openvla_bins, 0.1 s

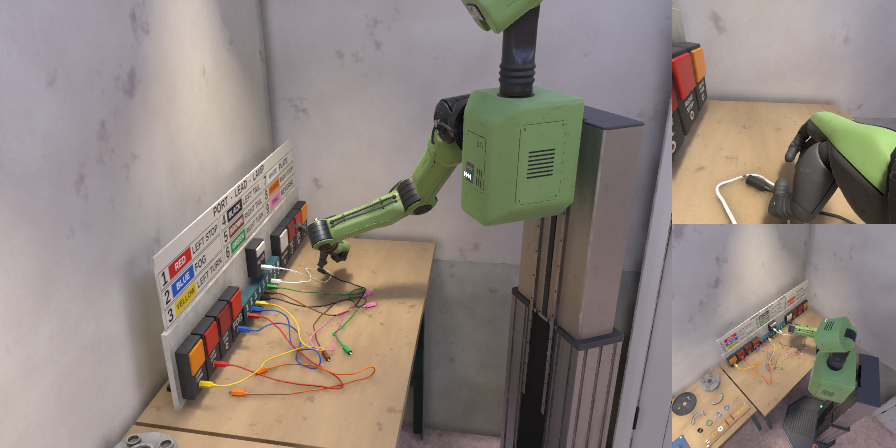R -21 119 1877, -20 71 67, 67 -40 62, 13, tips 17 27 107, 17 66 108, 7 44 74, -10 40 66. Base. Camera 877, -4 -92 -39

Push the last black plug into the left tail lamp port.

128 132 131 126 128 127 35 128 128 128 128 128 128 128 128 128 128 128 128 128 128 128
